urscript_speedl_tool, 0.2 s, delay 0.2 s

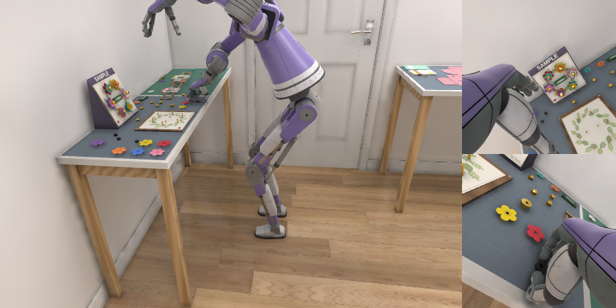R -197 550 1575, -5 100 0, -99 -5 16, 12, tips 18 28 106, 17 66 108, 6 44 74, -10 40 66. L -264 166 1286, 0 100 0, 99 0 -16, 96, tips 15 12 123, 21 -106 124, 4 -106 125, -13 -107 122. Base. Camera 1346, -2 48 88, 100 5 0

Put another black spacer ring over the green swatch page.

speedl(in_tool([0.000, 0.000, 0.000, 0.00, 0.00, 0.00]), a=5) # right
rq_move(245) # right
set_thumb([0.000, 0.006, -0.003]) # right
set_index([-0.001, -0.021, 0.001]) # right
set_middle([0.000, 0.000, 0.000]) # right
set_ring([0.000, 0.000, 0.000]) # right
speedl(in_tool([0.000, 0.000, 0.000, 0.00, 0.00, 0.00]), a=5) # left
rq_move(0) # left
set_thumb([0.000, 0.000, 0.000]) # left
set_index([0.000, 0.000, 0.000]) # left
set_middle([0.000, 0.000, 0.000]) # left
set_ring([0.000, 0.000, 0.000]) # left
set_base([0.000, 0.000, 0.00])
